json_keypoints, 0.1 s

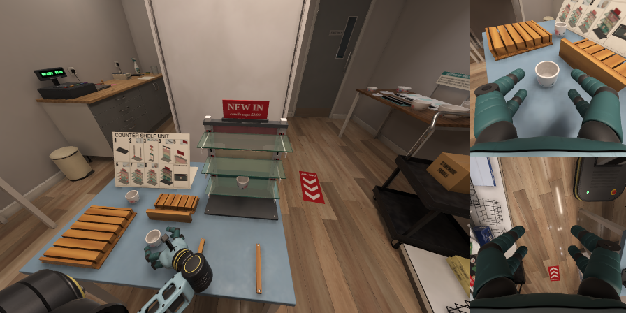R 200 -502 984, 0 0 -100, 0 100 0, 68, tips 19 -42 131, 19 42 131, -19 42 131, -19 -42 131. L 300 373 809, 24 89 -39, 97 -26 0, 68, tips 19 42 131, 19 -42 131, -19 -43 131, -19 43 131. Base. Head 20 36. Camera 132 29 1391, 76 28 -59, 34 -94 0
{"right": {"points": [200.2, -501.9, 1103.9, 199.9, -545.5, 983.8, 200.2, -457.5, 984.0], "thumb": [18.6, -42.1, 131.3], "index": [18.6, 42.1, 130.8], "middle": [-18.6, 42.4, 131.2], "ring": [-18.6, -42.5, 131.0]}, "left": {"points": [270.8, 266.1, 855.7, 342.0, 361.4, 809.0, 257.4, 384.3, 809.0], "thumb": [18.8, 41.9, 130.7], "index": [18.6, -41.9, 130.7], "middle": [-18.6, -42.6, 130.8], "ring": [-18.6, 42.7, 131.2]}, "base": [0.0, 0.0, 0.000], "head": [0.350, 0.627]}

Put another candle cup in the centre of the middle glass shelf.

{"right": {"points": [200.5, -501.7, 1103.8, 200.1, -545.8, 983.8, 200.4, -457.4, 983.9], "index": [18.6, 42.5, 130.8], "middle": [-18.6, 42.7, 131.2], "ring": [-18.6, -42.8, 131.0]}, "left": {"points": [273.4, 275.7, 847.0, 344.8, 370.9, 800.3, 259.8, 393.9, 800.3], "thumb": [18.8, 41.3, 130.7], "index": [18.6, -41.6, 130.6], "middle": [-18.6, -42.9, 130.8], "ring": [-18.6, 43.0, 131.2]}, "base": [0.0, 0.2, 0.000], "head": [0.349, 0.627]}
